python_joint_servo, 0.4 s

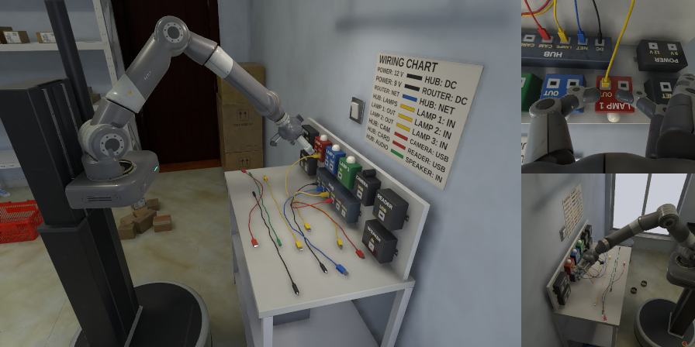R joints -43 38 -25 98 43 10 -119, 759 274 210, 64 16 -75, -21 98 3, 23, tips 0 -24 158, 30 118 163, 0 22 161, -30 121 159. Torso joints 780. Camera 507 -860 671, 4 89 -45, 100 -4 -1
arm.servo_j([-0.746, 0.663, -0.441, 1.709, 0.759, 0.167, -2.077])
arm.gripper.move(0.023)
arm.move_thumb(0.000, -0.024, 0.158)
arm.move_index(0.030, 0.118, 0.163)
arm.move_middle(0.000, 0.022, 0.161)
arm.move_ring(-0.030, 0.121, 0.159)
torso.move(0.780)

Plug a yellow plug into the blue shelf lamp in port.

arm.servo_j([-0.828, 0.686, -0.615, 1.617, 0.653, 0.514, -2.096])
arm.move_index(0.030, 0.124, 0.157)
arm.move_middle(0.000, 0.022, 0.160)
arm.move_ring(-0.030, 0.126, 0.156)
torso.move(0.781)
